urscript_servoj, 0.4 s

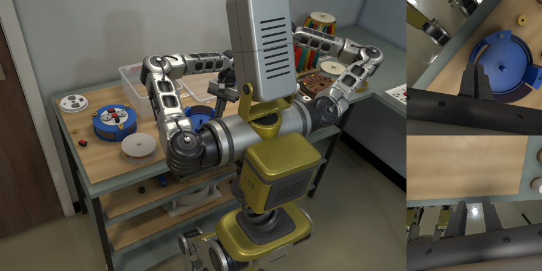R joints 131 69 -116 115 -72 96 30, 370 -310 986, 0 0 -100, 24 -97 0, 26. L joints 103 -2 -97 87 111 -96 -149, 338 -50 919, -15 21 -97, 83 55 -1, 3. Torso joints 332. Base. Camera -514 495 1705, 65 -37 -66, -44 -89 7
servoj([2.2840, 1.2000, -2.0247, 2.0062, -1.2613, 1.6711, 0.5248]) # right
rq_move(195) # right
servoj([1.7914, -0.0380, -1.6892, 1.5265, 1.9418, -1.6789, -2.5926]) # left
rq_move(248) # left
set_torso([0.332])
set_base([0.000, 0.000, 0.0000])

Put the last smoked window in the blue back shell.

servoj([1.7423, -0.0397, -1.7205, 1.5338, 1.8970, -1.6438, -2.5924]) # left
rq_move(247) # left
